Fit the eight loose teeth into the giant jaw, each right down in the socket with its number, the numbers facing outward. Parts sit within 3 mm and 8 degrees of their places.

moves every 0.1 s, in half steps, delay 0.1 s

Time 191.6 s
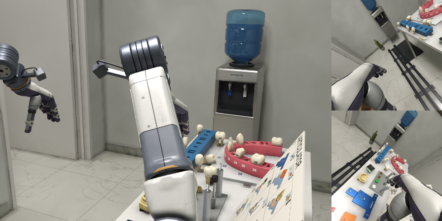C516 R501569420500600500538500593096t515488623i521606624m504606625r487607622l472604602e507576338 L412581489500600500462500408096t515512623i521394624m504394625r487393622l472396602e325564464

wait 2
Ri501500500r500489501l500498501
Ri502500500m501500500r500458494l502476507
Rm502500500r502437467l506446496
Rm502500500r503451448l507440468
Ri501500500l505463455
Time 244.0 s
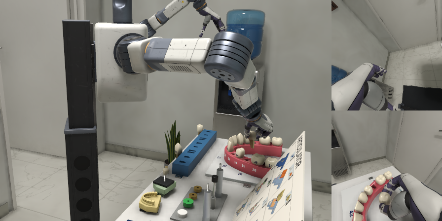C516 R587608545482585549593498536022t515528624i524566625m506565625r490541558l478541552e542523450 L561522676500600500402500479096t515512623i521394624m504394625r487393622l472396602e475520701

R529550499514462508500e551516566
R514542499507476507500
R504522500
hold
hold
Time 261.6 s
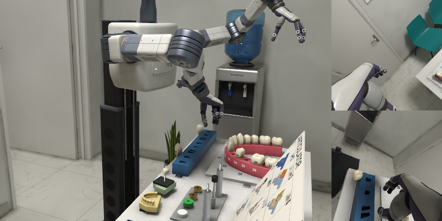C516 R552609588508599490574500567042t515518624i524575625m507575625r490540566l479539560e519525501 L634523616500600500417500556096t515512623i521394624m504394625r487393622l472396602e593520696

R479510562499424497500
R479510562499424495500
R479512562499426497500
R478514559499430497500
R482516548499442497500
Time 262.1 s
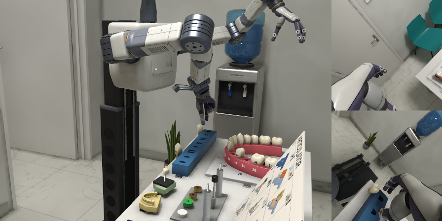C516 R546611604516599497518500598042t515518624i524575625m507575625r490540566l479539560e529513517 L634523616500600500417500556096t515512623i521394624m504394625r487393622l472396602e593520696

R486518534501456498500
R491512518502474501500
hold
R500500500
hold
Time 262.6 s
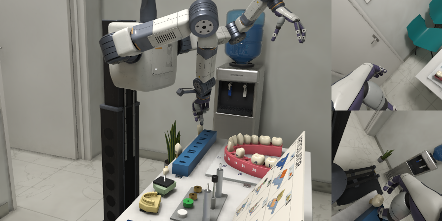C516 R544615612517599503485500599042t515518624i524575625m507575625r490540566l479539560e534503537 L634523616500600500417500556096t515512623i521394624m504394625r487393622l472396602e593520696

hold
R502514504499510497500
R502528504499518497500t500505500i499496500m500495500
R501538503500516500500e504592444
R501536498t500505500i500496500m500495500
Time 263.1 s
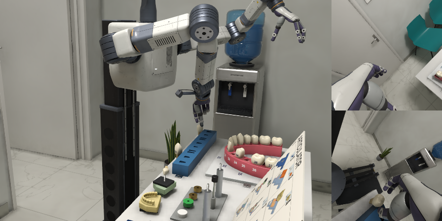C516 R544617612518598501491500600040t515519624i524575625m507574625r490540566l479539560e535509532 L634523617500600500417500556096t515512623i521394624m504394625r487393622l472396602e593520696

R500524500t500505500i500496500m500495500
R500510500t500504500m500495500
Rt500504500i500496500m500495500
Rt500499500i500496500m500501500
hold
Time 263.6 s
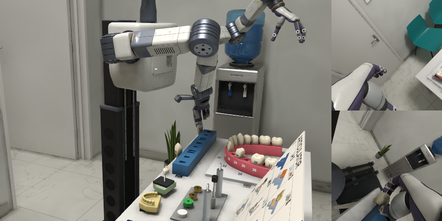C516 R544622612518598501494500600028t515525625i524568625m507567625r490540566l479539560e535519527 L634523616500600500417500556096t515512623i521394624m504394625r487393622l472396602e593520696

Rt500505499i500501500m500498499
Rt501510498i500500499m499495499r500500497l500500498
R500488500500502500500t501507499m500496500
R502464497500506500500t500505499i500498500r500500497l500500497e487490476
R506436487500520500500r500500497e470504437
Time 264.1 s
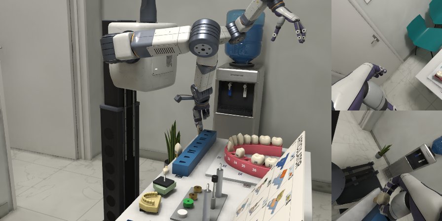C516 R544621612517598501494500600027t515526624i524569625m506567626r490540564l479539558e535518527 L634523616500600500417500556096t515512623i521394624m504394625r487393622l472396602e593520696

R512416470500540500500t500505499m500496498l500501498e454514406
R516414454500558500500t500506499r500501498e446526404
R519428446500570500500r500501498l500501498e448534419
R522446445500576500500t500507499e458538439
R524458445498578499500t500508498i499497499r500501498e472524462
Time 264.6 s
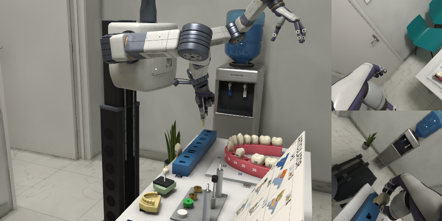C516 R547604604516598494530500595027t515526625i524568625m507567625r490541560l478540555e524522508 L633523616500600500417500556096t515512623i521394624m504394625r487393622l472396602e593520696

R524466445498578499500m499496499l500501499
R523472444500578500500r500501498l500501498
R524478442500578500500m500495499
R524482442499578502500
R525486443497578501500
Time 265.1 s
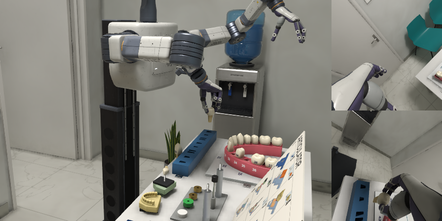C516 R552595589510599486583500556026t515526624i523568625m506567626r490542558l478541552e519527501 L634523616500600500417500556096t515512623i521394624m504394625r487393622l472396602e593520696

R524488445497578501500
R525490443497578501500
R524492442499578502500
R524494442499578502500e515490518
R524496442499578502500
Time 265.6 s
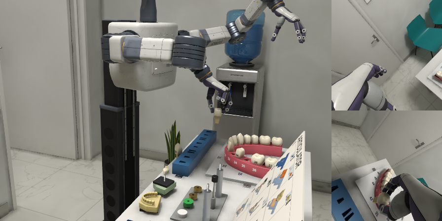C516 R558592575498599483600501492026t515526624i523568625m507567626r490542558l478541552e521528503 L634523616500600500417500556096t515512623i521394624m504394625r487393622l472396602e593520696

R526498441499578502500
R524500442499578502500e511492513
R524502442499578502500e511466516
R523500439498578499500e511448521
R523502439498578499500e510450522
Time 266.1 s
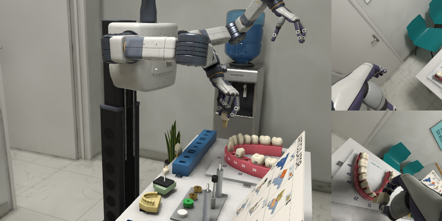C516 R563592560486598489574502432026t515526624i523568625m507567626r490542558l478541552e524525507 L634523616500600500417500556096t515512623i521394624m504394625r487393622l472396602e593520696

R523504439500578500500e507468516
R523508439502576501500e504476512
R523508439502578501500e505488510
R523510439500578500500e504504505
R522512441500578500500e506508506
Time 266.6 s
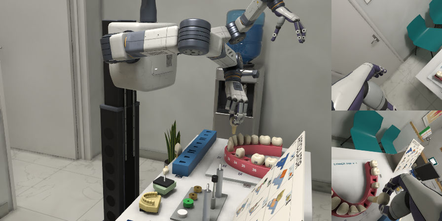C516 R569593546482598500516503401026t515526624i523568625m507567626r490542558l478541552e525517510 L634523616500600500417500556096t515512623i521394624m504394625r487393622l472396602e593520696

R521518438499576502500e506504509
R521518438500576500500
R520524440500576500500
R518530443500574500500
R517536449500564500500
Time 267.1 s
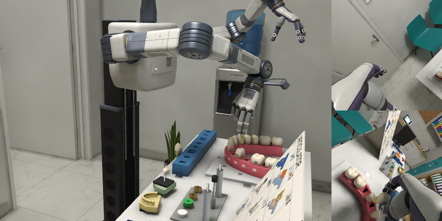C516 R574597531486598511451503413026t515526624i523568625m507567626r490542558l478541552e526521511 L634523616500600500417500556096t515512623i521394624m504394625r487393622l472396602e593520696

R511540462498546499500
R506534478498528499500
R502518492
Rt500507499m499494498
hold
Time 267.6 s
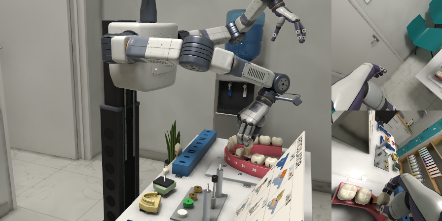C516 R577605523490598515423502436026t515526624i523568625m507567626r490542558l478541552e527530511 L634523616500600500417500556096t515512623i521394624m504394625r487393622l472396602e593520696

hold
R500504500501494503500
R502506501500488507500
R502510501
R502510501
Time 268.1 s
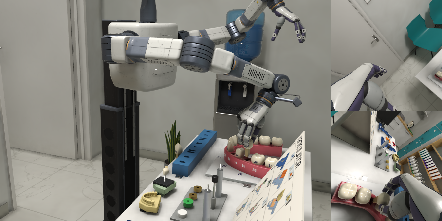C516 R577605523488598515426501433026t515525625i523568625m506566625r490542558l478541552e528530512 L634523616500600500417500556096t515512623i521394624m504394625r487393622l472396602e593520696

R500510500500498500500
R500510500
R500512500
R500516500
R502522501
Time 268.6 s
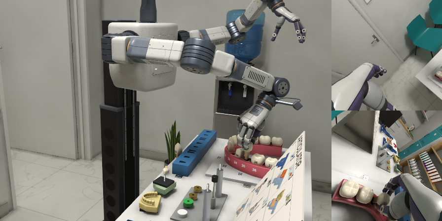C516 R577608523486598514428500431026t515525625i523568625m506566625r490542558l478541552e529532513 L634523616500600500417500556096t515512623i521394624m504394625r487393622l472396602e593520696

R502528501
R499530502
R500530500
R500526500
R500520500
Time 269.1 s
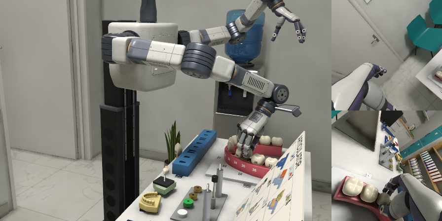C516 R577615524486598514428500431026t515525625i523568625m506566625r490542558l478541552e529536515 L634523616500600500417500556096t515512623i521394624m504394625r487393622l472396602e593520696

hold
hold
hold
R500502500t499504499i500499500m500498499
Rt499500500i500500501m500499500
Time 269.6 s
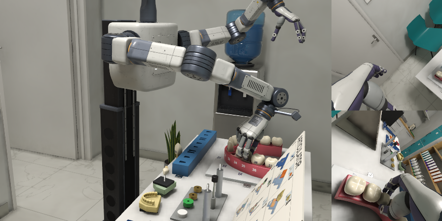C516 R577617523487598514428500431026t515525625i523568625m506566625r490542558l478541552e530537515 L634523616500600500417500556096t515512623i521394624m504394625r487393622l472396602e593520696

R500500500t500498500i500502500m500502500
R499492502t500496500i500504500m500504500
R499472502t500494500i500506500m500507500r500500502l500500502
R493452503t500497500i500504500m500505500l501498503
R460448515497502498500i500501500r500497504l500499503
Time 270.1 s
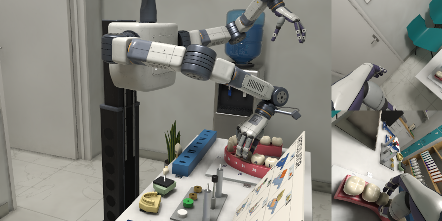C516 R577615524486598514428500431035t515521625i523572625m506571626r490542558l478541553e529536515 L634523616500600500417500556096t515512623i521394624m504394625r487393622l472396602e593520696

R421460529495504497500r500498504l501498503
R393476540494504494500t500501500r500498504l501499503
R385486542493504493500m500499500r500500502l501499503
R383496546493502493500r500500502e461462460
R385502547493504493500r500500502e472454476
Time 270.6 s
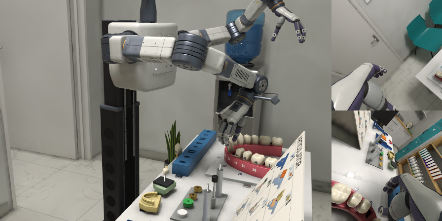C516 R559606530491599510426500433038t515520625i523573625m506573626r490540564l479539558e520527503 L633523616500600500417500556096t515512623i521394624m504394625r487393622l472396602e593520696

R385504547493504493500r500500502l500500501e481464486
R383508546493504496500e486484489
R384512544493504496500e488500488
R393518540493504496500
R414524534495504497500e500532496
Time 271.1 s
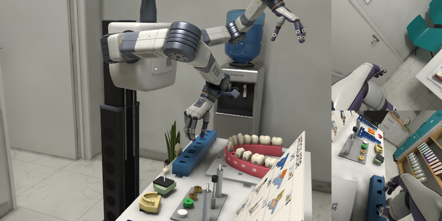C516 R531608541498600503424500434037t515521625i523573625m506573626r490540566l479539559e515520498 L634523616500600500417500556096t515512623i521394624m504394625r487393622l472396602e593520696

R439524526497502498500e502536497
R468518513498502499500e500524496
R488508504
hold
hold
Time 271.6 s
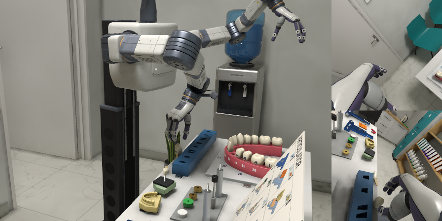C516 R518612546500600500423500436037t515521625i523573625m506573626r490540566l479539559e516526498 L634522616500600500417500556096t515512623i521394624m504394625r487393622l472396602e593520696

hold
R497514501
R497528501500502500500
R497538501
R497536501500502500500t500506500i500495500m501495500
R499534502
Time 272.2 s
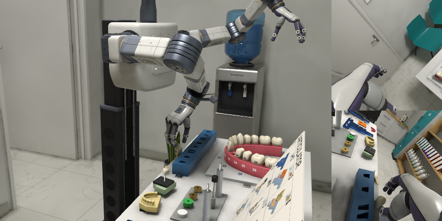C516 R517616547500600500423500437037t515521625i523573625m506573626r490540566l479539559e516529498 L634523616500600500417500556096t515512623i521394624m504394625r487393622l472396602e593520696

R499530502t500506500i500495500m500494500
R500518500t500506500i500495500m500494500
Rt500505500i500495500m500494500
Rt500500499i500495500m500499500
Rt500503499i500499500m500498499
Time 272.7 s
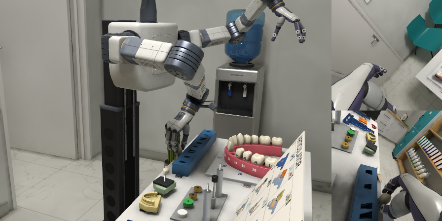C516 R517622547500600500422500437022t515528625i524565626m507565626r490540566l479539559e517533499 L634523616500600500417500556096t515512623i521394624m504394625r487393622l472396602e593520696

Rt501508498i500499499m500496498r500501499
Rt501512498i500498499m500495498r500500497l500500498
Rt501511498l501500497
R502488501t500509498i499497499r500500497
R504464500i499496499r500500497l501501497
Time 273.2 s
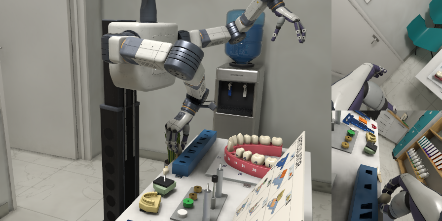C516 R517622547500600500422500437021t515529625i524565625m507565626r490540564l479539558e517533499 L634523616500600500417500556096t515512623i521394624m504394625r487393622l472396602e593520696

R516436496500502500500r500500497
R533414492500506500500
R554408488498510499500r500501498l500501498
R576416483498512499500
R594434480497514501500
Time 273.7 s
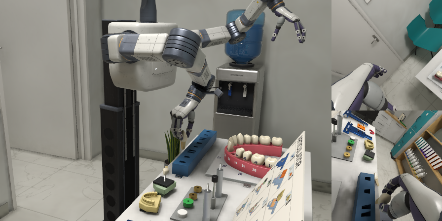C516 R523606545500600500420500440021t515529625i523564625m507565626r491540560l479540554e515523497 L633523616500600500417500556096t515512623i521394624m504394625r487393622l472396602e593520696

R605454477497518501500r499501498l500501499
R612472477498518499500e528490531
R615488476498518499500e531500533
R613502475498518499500e539514540
R608518477498518499500e543526545
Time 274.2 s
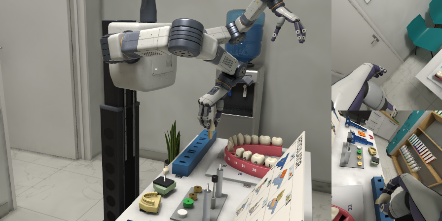C516 R549596540500600498412499452021t515528625i523564625m507565626r490541558l479541552e519518502 L634523616500600500417500556096t515512623i521394624m504394625r487393622l472396602e593520696

R590532480497514498500
R562542486497510498500
R532538494
R511522497
hold
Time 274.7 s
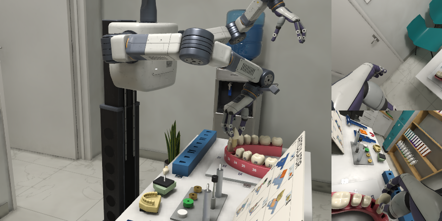C516 R568602536499600497408498462021t515528625i523564625m507565626r490541558l479541552e527525511 L634523616500600500417500556096t515512623i521394624m504394625r487393622l472396602e593520696

hold
R500500500
hold
R500506500504496500500
R497512501507494500500
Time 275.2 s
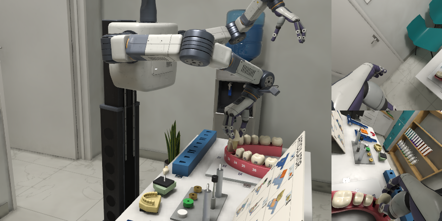C516 R568603536500600497408499462021t515529625i523564625m507565626r490541558l479541552e527525512 L634523616500600500417500556096t515512623i521394624m504394625r487393622l472396602e593520696

R497516501
R499516502503498499500
R500516500
R500516500
R500516500
